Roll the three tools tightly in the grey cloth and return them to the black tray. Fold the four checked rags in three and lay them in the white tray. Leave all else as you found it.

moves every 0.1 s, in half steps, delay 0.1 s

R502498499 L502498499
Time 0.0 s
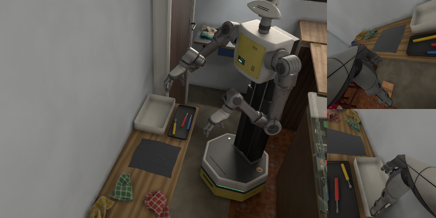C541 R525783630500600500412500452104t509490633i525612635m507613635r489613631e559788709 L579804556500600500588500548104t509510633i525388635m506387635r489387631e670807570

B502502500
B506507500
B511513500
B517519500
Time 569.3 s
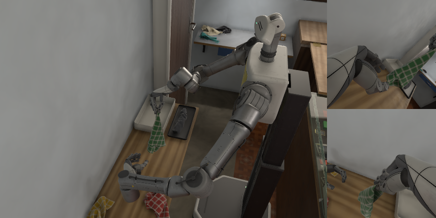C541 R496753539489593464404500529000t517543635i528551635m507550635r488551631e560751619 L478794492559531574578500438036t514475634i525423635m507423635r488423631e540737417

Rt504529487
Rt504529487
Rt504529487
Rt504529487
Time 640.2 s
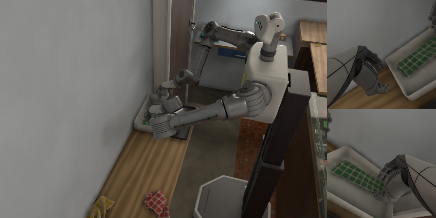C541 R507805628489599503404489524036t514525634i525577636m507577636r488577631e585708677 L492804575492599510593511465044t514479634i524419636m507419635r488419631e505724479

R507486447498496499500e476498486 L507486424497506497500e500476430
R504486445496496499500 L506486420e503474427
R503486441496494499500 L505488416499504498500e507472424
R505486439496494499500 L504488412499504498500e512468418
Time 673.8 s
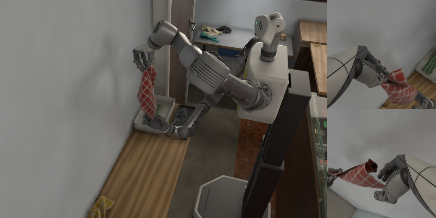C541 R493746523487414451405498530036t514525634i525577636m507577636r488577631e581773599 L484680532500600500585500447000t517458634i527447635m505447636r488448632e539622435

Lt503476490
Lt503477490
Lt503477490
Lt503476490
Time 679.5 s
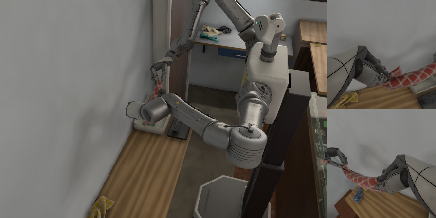C541 R500713544504563422400500496000t518545635i527553635m508553637r488552632e566620627 L482710486519579558595500470000t517457634i527447635m505447636r488448632e567659394

R499482498513498501500t503529487 L506508498t503477490
Rt503529487 L502500501t503477490
R502498506502500501500t503529487 Lt503477490
Rt503529487 Lt503477490
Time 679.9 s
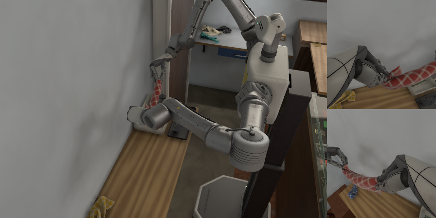C541 R500710543504570429400500494000t518545635i527553635m508553637r488552632e570612618 L483712485518577562596500472000t517457634i527447635m505447636r488448632e568660394

Rt503529487 Lt503477490
Rt503529487 Lt503477490
Rt503529487 Lt503477490
R504498499t503529487 L506498500t503477490
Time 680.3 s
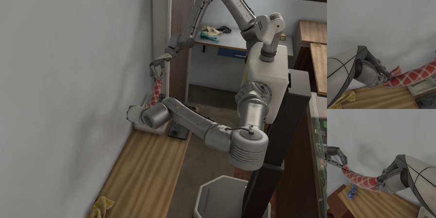C541 R499710544504571430400500494000t518545635i527553635m508553637r488552632e570612617 L482712485518577561596500472000t517457634i527447635m505447636r488448632e568660394

R504500499t503529487 Lt503477490
Rt503529487 Lt503477490
Rt503529487 Lt503477490
Rt503529487 Lt503477490
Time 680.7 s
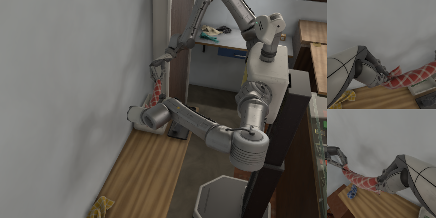C541 R499710543504571430400500494000t518545635i527553635m508553637r488552632e570612616 L483712485518577561596500472000t517457634i527447635m505447636r488448632e568660394

Rt503529487 Lt503477490
R504496501502498501500t503529487 L504498501t502479492i495512495m501507496r500499500
R502492501513492501500t503529487 L504498499502500499500t500491496i498501499m501497498r500491501
R502490499521486503500t503529487e512480460 L503500497504500499500t498509499i500486500m501486500r500483501
R503488495528482505500t503529487e514476451 L501500498504500499500t497518500i500480501m500482500r500479501
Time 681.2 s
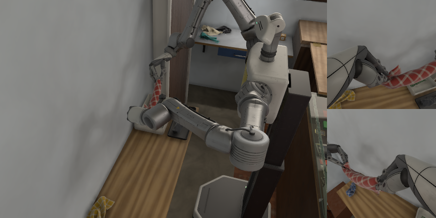C541 R499709543506575434401500490000t518545635i527553635m508553637r488552632e571611615 L483712485519576562596500472000t517457634i526444636m506444635r488443632e568661394

R502488493531480506500t503529487e512482460 L503500497506500498500t497521501i500482499m500480500r500487499
R501486498529478507500t503529487e510488475 L504502499t498511501i498488500m500488500r500491499
R503486497525478508500t503529487e505494486 L502502501504500499500i499495499
R503484497525478508500t503529487 L503502503504500499500i499498500m500499500
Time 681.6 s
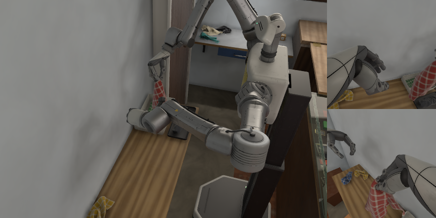C541 R499708543512588454403500474000t518545635i527553635m508553637r488552632e574606606 L483713484519574565596500472036t514476634i525424635m506423636r488425632e569661393

R505486495525476508500t503529487 L505504503504500499500t500499500
R504486493523474510500t503528487 L506506498
R506486490521474511500t503528487 L508504498504500499500
R508486490522476513500t503528487e498502499 L508504498
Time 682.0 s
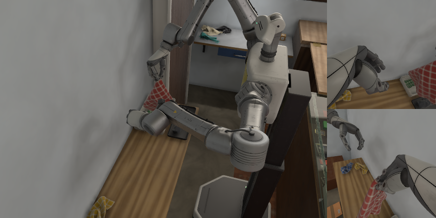C541 R499705542513596473410500457000t518545635i527553635m508553637r488552632e576605605 L483715484520572567596500471036t514475634i525423635m506423636r488423632e569661393

R508486490522476513500t503529487e498500499 L506506500504500499500
R508486492520474513500t503529487e497500495 L507506502504500499500
R506488492518474514500t503528487e500500492 L507504502504500499500
R508488492517474516500t503528487e501498489 L506504500504500499500
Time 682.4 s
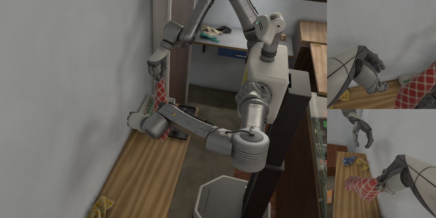C541 R500703540506599491420500440000t518545635i527553635m508553637r488552632e576604603 L483716483521569569596500471036t514475634i525423635m506423635r488423632e569661393

R508488492517476516500t503528487 L506504500
R509490494515478517500t503528487 L508504500502500499500
R511490495515478517500t503528487 L508506500504500499500
R512490497515476517500t503528487 L506504500504500499500
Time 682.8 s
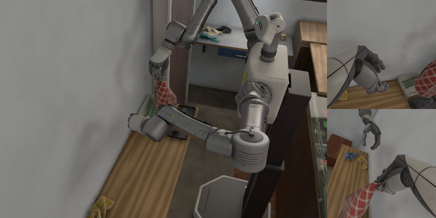C541 R500701539494600504432499427000t518545635i527552635m508553637r488552632e579602600 L484718483521567571596500471036t514475634i525423635m506423635r488423632e569661393

R510492497515476517500t503528488 L507504502504500499500
R508492498513476517500t503528488 L507504504504500499500
R510492497511476520500t503528487 L507504504504500499500
R512494497512476522500t503528487 L509504504504500499500
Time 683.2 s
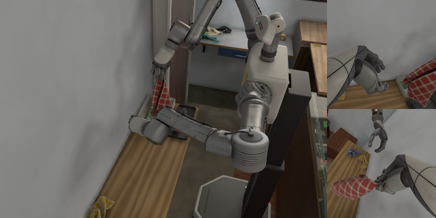C541 R501699538480597512446500416000t518545635i527553635m508553637r488552632e583599594 L485719483522565573596500471036t514475634i525423635m506423635r488423632e569661393

R512494497512476522500t503528487e537488422 L511506501504500499500
R512494497510478522500t503528488e534494431 L511506501504500499500
R510494499508478523500t503528488e527496445 L507504504504500499500
R509494504508478521500t503528488e520498458 L506504507504500499500
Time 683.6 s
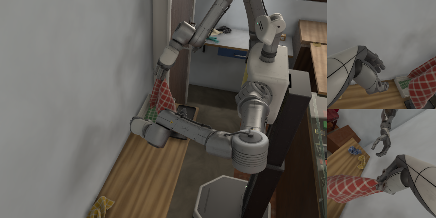C541 R502697537461591515462499407000t518545635i527553635m508553637r488552632e592595578 L486721483523562575596500471036t514475634i525423635m506423635r488423632e569662393

R509494504507480519500t503528487e515500469 L506504509
R509494502507482517500t503528487e511500479 L508504506502500499500
R508496500504484515500t503528487e505502486 L510502506504500499500
R508496500504486514500t503528487e502502493 L509500504
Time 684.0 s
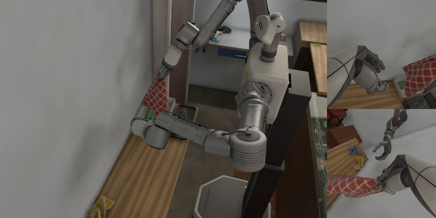C541 R503696537447584512477500403000t518545635i527552635m508553637r488552632e597595571 L487722484523560576596500471036t514475634i525423635m506423635r488423632e568661394

R507496502503488512500t503528488e499502496 L507500502
R507496502503490510500t503528488e496500501 L505500503502500499500
R505498503502494506500t503528487
Rt503528487
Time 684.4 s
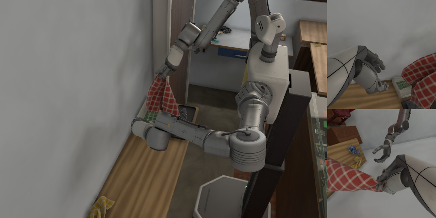C541 R503695537439579509485500401000t518545635i527553635m508554637r488552632e598594570 L487723485523559578596500471036t514475634i525423635m506423635r488423632e567661394

Rt503528487
Rt503528487
Rt503528487
Rt503528487 L507496502
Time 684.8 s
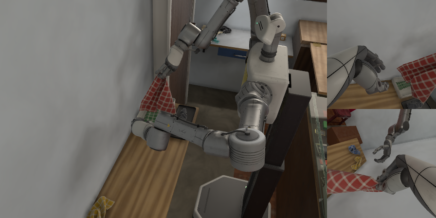C541 R503695537439579509485500401000t518545635i527552635m508554637r488552632e598594570 L487723485523559578596500471036t514475634i525423635m506423635r488423632e567661394

Rt503528487
R503498505t503528487
Rt503528487
Rt503528487
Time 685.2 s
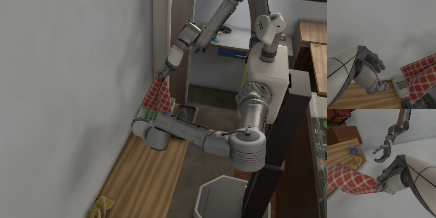C541 R503695537439579509485500401000t518545635i527552635m508553637r488552632e598594570 L487723485523559578596500471036t514475634i525423635m506423635r488423632e567661394

Rt503528487
Rt503528487
Rt503528487
Rt503528487
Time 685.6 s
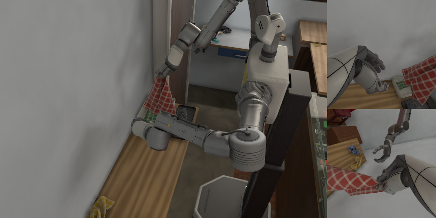C541 R503695537439579509485500401000t518545635i527552635m508553637r488552632e598594570 L487723485523559578596500471036t514475634i525423635m506423635r488423632e567661394

Rt503528487
Rt503528487
Rt503528487
Rt503528487
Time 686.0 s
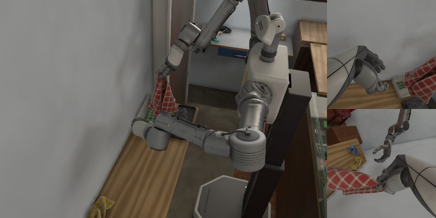C541 R503695537439579509485500401000t518545635i527552635m508553637r488552632e598594570 L487723485523559578596500471036t514475634i525423635m506423635r488423632e567661394

Rt503528487
Rt503528487
Rt503528487
Rt503528487
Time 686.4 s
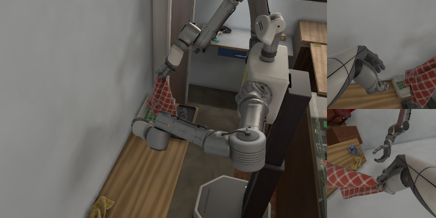C541 R503695537439579509485500401000t518545635i527552635m508553637r488552632e598594570 L487723485523559578596500471036t514475634i525423635m506423635r488423632e567661394

Rt503528487
Rt503528487
Rt503528487
Rt503528487
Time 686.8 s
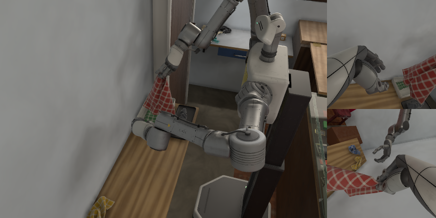C541 R503695537439579509485500401000t518545635i527552635m508553637r488552632e598594570 L487723485523559578596500471036t514475634i525423635m506423635r488423632e567661394

Rt503528487
Rt503528487
Rt503528487
Rt503528487
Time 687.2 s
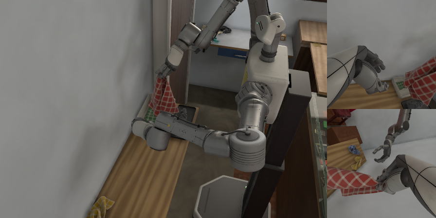C541 R503695537439579509485500401000t518545635i527552635m508553637r488552632e598594570 L487723485523559578596500471036t514475634i525423635m506423635r488423632e567661394

Rt503528487
Rt503528487
Rt503528487
Rt503528487
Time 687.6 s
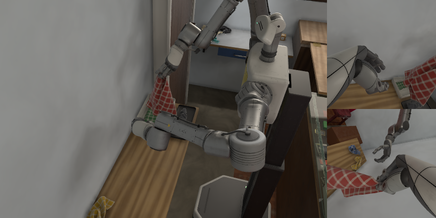C541 R503695537439579509485500401000t518545635i527552635m508553637r488552632e598594570 L487723485523559578596500471036t514475634i525423635m506423635r488423632e567661394

Rt503528487
Rt503528487
Rt503528487
Rt503528487
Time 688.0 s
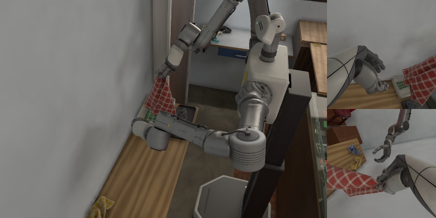C541 R503695537439579509485500401000t518545635i527552635m508553637r488552632e598594570 L487723485523559578596500471036t514475634i525423635m506423635r488423632e567661394

Rt503528487
Rt503528487
Rt503528487
Rt503528487
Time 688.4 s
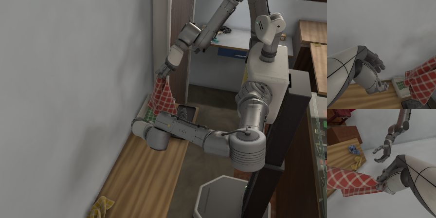C541 R503695537439579509485500401000t518545635i527552635m508553637r488552632e598594570 L487723485523559578596500471036t514475634i525423635m506423635r488423632e567661394

Rt503528487
Rt503528487
Rt503528487
Rt503528487
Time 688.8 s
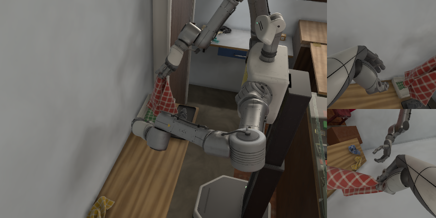C541 R503695537439579509485500401000t518545635i527552635m508553637r488552632e598594570 L487723485523559578596500471036t514475634i525423635m506423635r488423632e567661394

Rt503528487
Rt503528487
Rt503528487
Rt503528487
